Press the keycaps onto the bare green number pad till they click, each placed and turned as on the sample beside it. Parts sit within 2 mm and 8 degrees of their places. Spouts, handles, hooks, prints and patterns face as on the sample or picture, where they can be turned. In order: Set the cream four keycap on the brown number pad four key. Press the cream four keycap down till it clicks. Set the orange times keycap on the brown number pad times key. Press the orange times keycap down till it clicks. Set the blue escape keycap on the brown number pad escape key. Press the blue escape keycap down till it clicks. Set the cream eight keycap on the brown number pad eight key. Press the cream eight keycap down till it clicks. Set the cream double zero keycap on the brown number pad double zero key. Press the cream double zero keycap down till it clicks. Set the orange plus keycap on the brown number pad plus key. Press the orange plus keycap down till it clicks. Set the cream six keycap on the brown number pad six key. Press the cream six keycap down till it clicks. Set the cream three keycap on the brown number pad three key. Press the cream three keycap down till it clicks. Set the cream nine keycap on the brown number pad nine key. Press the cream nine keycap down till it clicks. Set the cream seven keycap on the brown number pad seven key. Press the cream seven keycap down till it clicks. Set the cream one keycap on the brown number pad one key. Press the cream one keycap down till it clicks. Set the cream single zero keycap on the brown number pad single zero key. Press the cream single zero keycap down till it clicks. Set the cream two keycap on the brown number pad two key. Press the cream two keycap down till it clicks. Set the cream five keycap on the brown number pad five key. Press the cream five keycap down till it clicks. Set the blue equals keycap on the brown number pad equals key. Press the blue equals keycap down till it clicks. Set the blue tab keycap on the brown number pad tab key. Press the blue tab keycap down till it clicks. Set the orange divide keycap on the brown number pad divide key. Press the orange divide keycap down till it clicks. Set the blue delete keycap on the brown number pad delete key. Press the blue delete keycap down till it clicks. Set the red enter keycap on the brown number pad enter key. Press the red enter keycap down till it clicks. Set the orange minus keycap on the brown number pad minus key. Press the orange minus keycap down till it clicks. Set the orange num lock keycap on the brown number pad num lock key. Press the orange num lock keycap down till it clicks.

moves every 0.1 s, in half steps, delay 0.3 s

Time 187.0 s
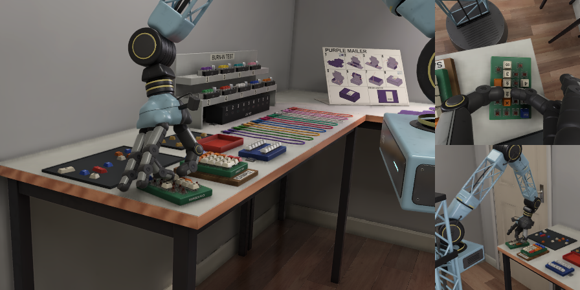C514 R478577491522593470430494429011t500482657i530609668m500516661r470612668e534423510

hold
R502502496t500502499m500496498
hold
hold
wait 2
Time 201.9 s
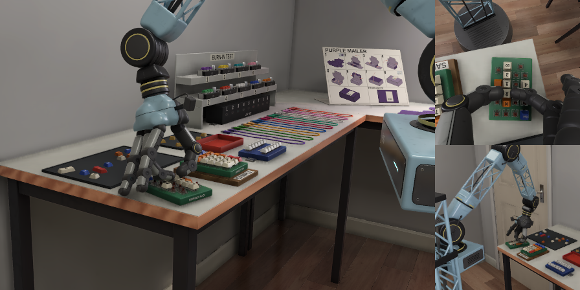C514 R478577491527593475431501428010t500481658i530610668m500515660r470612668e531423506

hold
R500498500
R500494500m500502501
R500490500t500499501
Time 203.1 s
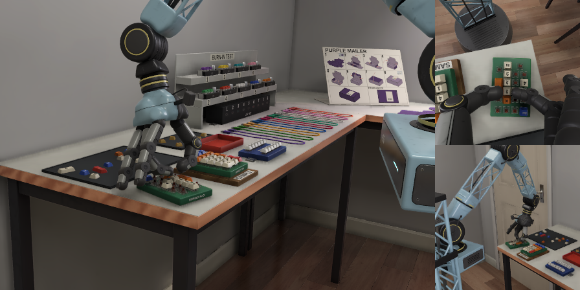C514 R477574491527593474431500428015t500480658i530616664m500518661r470616664e532422505

Rm500500499r500502498
Ri500502498
hold
hold
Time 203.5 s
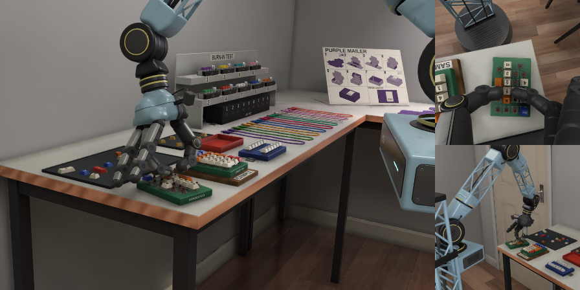C514 R477575491528593474431501428014t500480658i530623659m500518661r470623658e532422505

R500502496t500503500m500497500
R500504494t500505500m500495500
R500502494500498500500
R500502498t500504500m500495500
R500506500t500504500m500495500
R500512502t500504500m500495500
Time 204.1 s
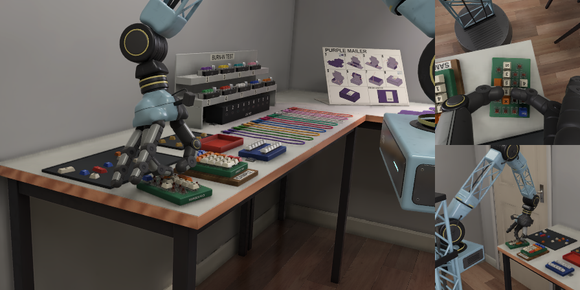C514 R477575491528593474431501428010t500482658i530622659m500515660r470624657e532422505

R500514502t500504500m500496500
R500512500t500504500m500497500
R500514498t500500499i500502498m500498499r500499501
R500518498t500501499i500499500m500495498r500496504
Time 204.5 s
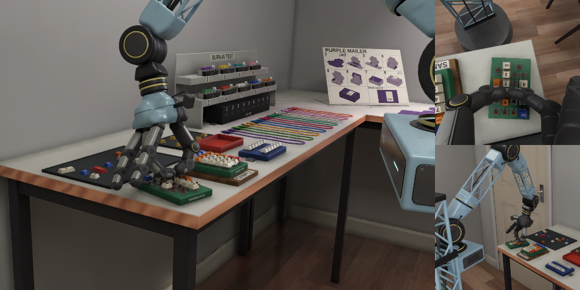C514 R477577491528593475432501427000t500487658i530622659m500509660r470624657e531423506

R502516500t500503498i500495504m500492496r500493506
Ri500493506r500492506
Rt500503500i500494505r500492506
Ri500495503m500494498r500492506
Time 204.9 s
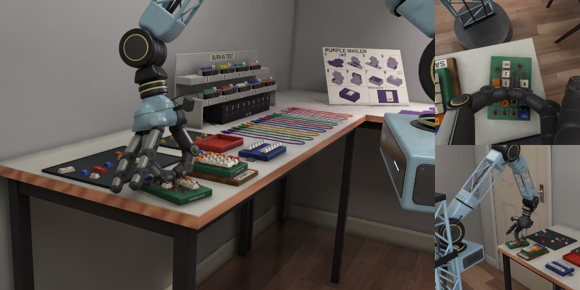C514 R477578490528593475432501427000t500489656i530621661m500508658r470623658e530423506

R500508500r500493505
R500492502t500499501i500504497m500498500r500499500
R497474508t500494502i500510493m500506501r500509494
R482462531500502500500t500490502i500519485m500511501r500513490
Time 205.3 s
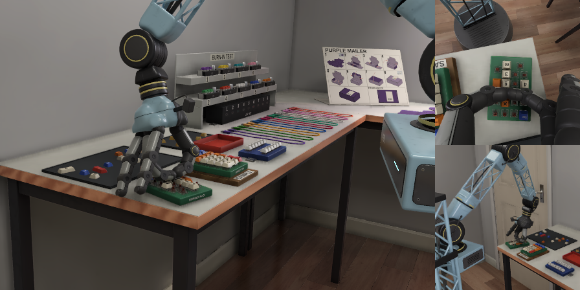C514 R477578491527593475432501427000t500489655i530610669m500507658r470613666e530423506

R466462559500504500500t500491502i500514489m500511501r500511491
R454478578500506498500t500494501
R452494584500506498500i500505496r500503497
R450504584500506498500r500503497
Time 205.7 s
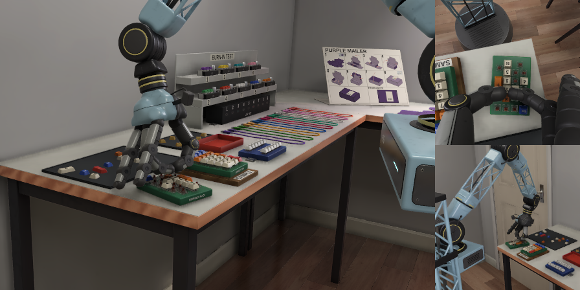C514 R475572495527593475431501428009t500483657i530618663m500515659r470620661e533422507

R452504586500506500500
R452506586502506500500i500502498r500503497
R452506584502504500500
R450506584502504500500r500506494
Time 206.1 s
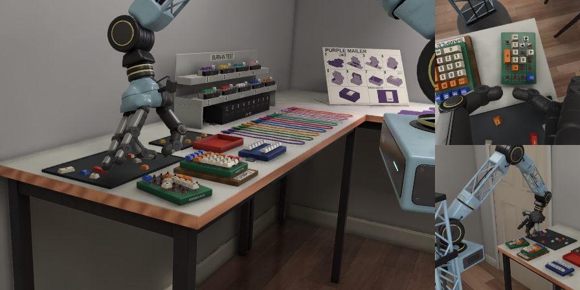C514 R465571512527592473428501431017t500479658i530623659m500520660r470619662e529430514

R452508582502506500500
R459516571
R468524555502504500500
R482528533
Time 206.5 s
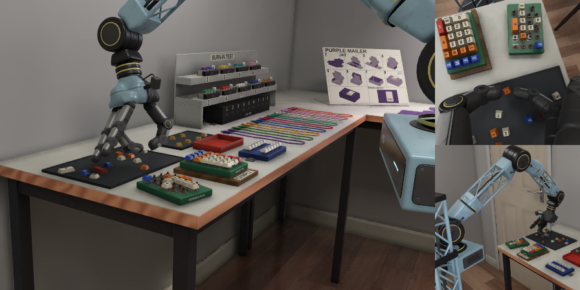C514 R455572529527593473426502433018t500478658i530623659m500520660r470618663e524440520

R493524513r500506495
R500514502500500502500
hold
hold
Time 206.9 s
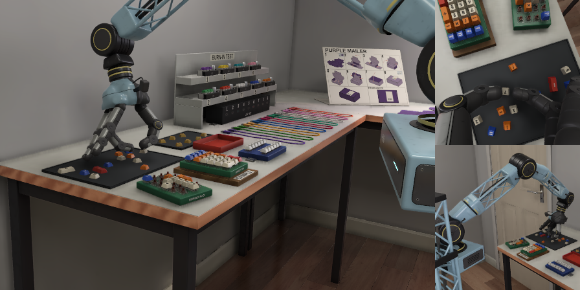C514 R449576539527592473424503435018t500478658i530623659m500520660r470619662e521447523

hold
hold
R502506500500500502500
R502514500498500504500
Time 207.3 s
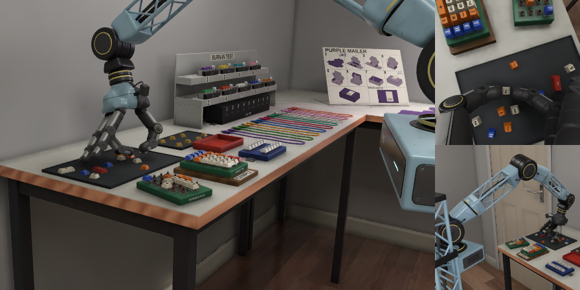C514 R449578539526593473424502435018t500478658i530623659m500520660r470625657e520448524

R504522502496500504500
R504528502
R502522500
R500512498r500499501
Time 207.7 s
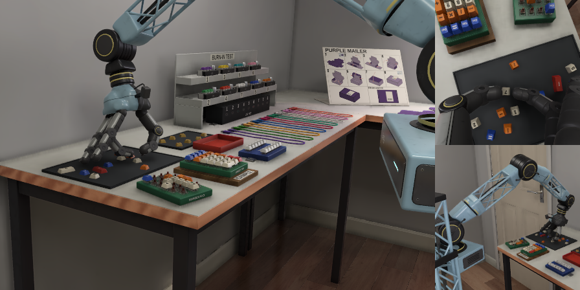C514 R450580539524593472424500435018t500478658i530623659m500520660r470625657e521449525

hold
hold
Rt500501500i500502498m500499500
R498506498t500504500m500495500
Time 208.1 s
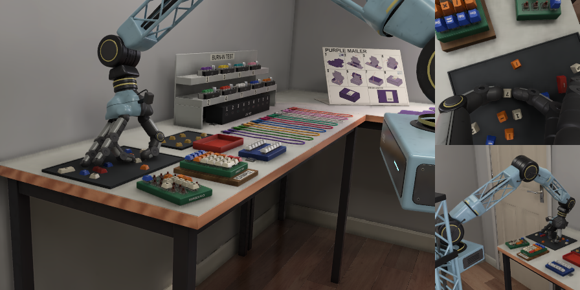C514 R450583540522593470424497435018t500478658i530623659m500520660r470627655e522450527

hold
Rt500504500m500495500
Rt500503500m500495500
Rt500499500i500502498m500498499
Rt500500499i500499500m500497498r500495504
